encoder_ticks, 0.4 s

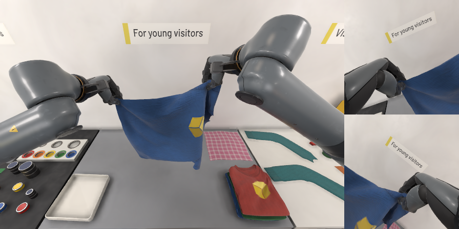R joints 57 59 -24 133 49 -90 57, 551 -116 1287, 37 10 -92, 91 16 38, 0, tips 16 44 121, 24 57 124, 6 56 124, -13 51 121. L joints 35 77 -15 140 49 -75 78, 545 184 1235, 38 -24 -89, -92 -15 -35, 0, tips 16 -45 121, 24 -57 124, 6 -56 123, -13 -52 121. Torso joints 694. Base. Head 0 35. Camera 138 0 1466, 82 0 -57, 0 -100 0
2697,2724,1778,3557,2611,1023,2698,0,16,44,121,24,57,124,6,56,124,-13,51,121,2445,2929,1881,3643,2602,1195,2931,0,16,-45,121,24,-57,124,6,-56,123,-13,-52,121,694,0,0,2048,2048,2447

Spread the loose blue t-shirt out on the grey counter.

2728,2717,1709,3575,2561,928,2785,0,22,70,107,22,38,116,6,46,120,-13,51,121,2592,2949,1811,3620,2664,1104,2819,0,21,-71,106,22,-37,115,6,-48,120,-13,-52,121,694,0,0,2048,2048,2448
